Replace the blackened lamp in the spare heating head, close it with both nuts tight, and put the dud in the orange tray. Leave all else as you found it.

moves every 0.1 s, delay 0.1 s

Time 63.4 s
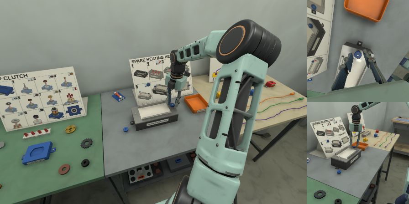C541 R530635403499600500570500429039e551527327

R500500500500555500500
R500500499499557500500
R499500500499556499500
R500500500499556499500
R500500500500555499500
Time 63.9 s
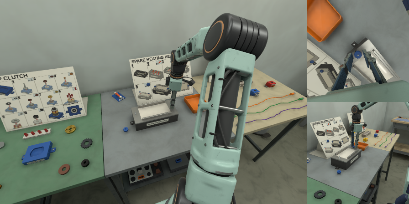C541 R530635403500600500474500404039e542523326

R500500500500555500500
R500500500499556500500e488498500
R500500500499556500500
R500501500499556499500
R500500500500556499500
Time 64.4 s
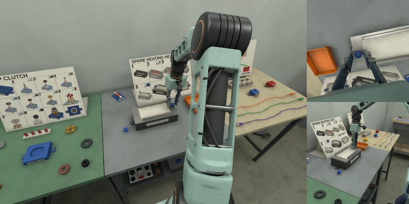C541 R530635403500600500403500475039e534522326

R500500500500555499500
R500500500500556500500
R500500500500556500500
R500500500499556500500
R500500499499555500500
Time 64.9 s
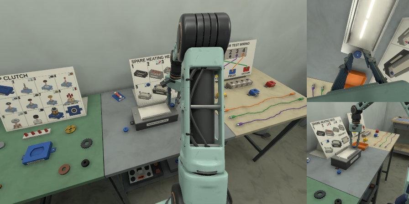C541 R530635403500600500430500571039e525522327

R500501500500555499500
R500500500500555499500
R500500500500556499500
R500500500500555500500e489503501
R500501500500555500500
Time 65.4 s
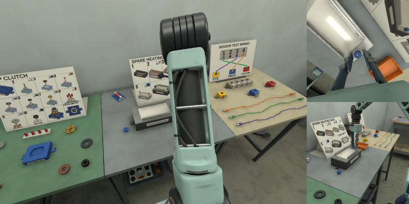C541 R530635403501600500517500599039e516523328

R501500500499555500500
R500500500499556499500
R500500500500556499500
R499500500500556499500
R500500500500552500500
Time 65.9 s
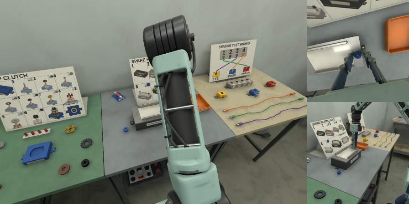C541 R530635403500600499597500525039e509525328

R500500501500532500500
R500501500500512500500
R500500500
hold
hold
hold
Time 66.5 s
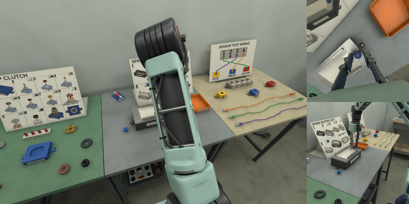C541 R530635403499600500599501486039e505526329

R500500500500499500479
hold
hold
hold
hold
hold
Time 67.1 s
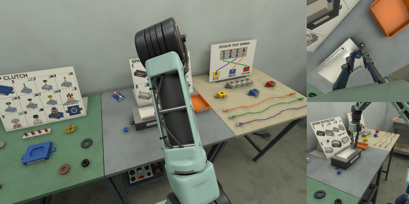C541 R530635403499600500599501487027e505526329

R500500500500488500500
R500500500500466500500
R500500500500450500500
R501500500500444500500
R501500500500445500500
